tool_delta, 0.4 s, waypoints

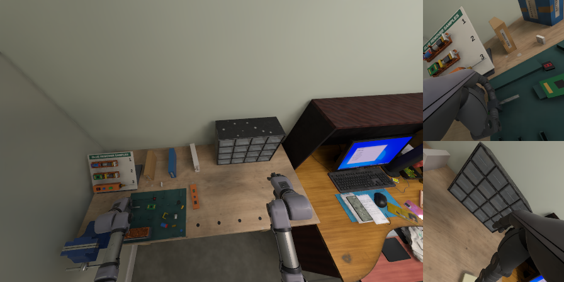R 309 696 240, 21 97 10, -7 -9 99, 96, tips 15 -12 123, 26 105 124, 5 106 125, -16 106 122, -40 102 103. L -483 907 203, -1 100 0, 32 0 -95, 5, tips 15 -31 108, 22 -59 110, 5 -44 68, -11 -40 60, -27 -38 55. Base. Camera 1804, 0 79 62, 100 0 0

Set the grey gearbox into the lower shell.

Rt500500500i500500500r500500500 L500501495500500500495t503484493i499515491m500500497r500499496l500500498 B500500500
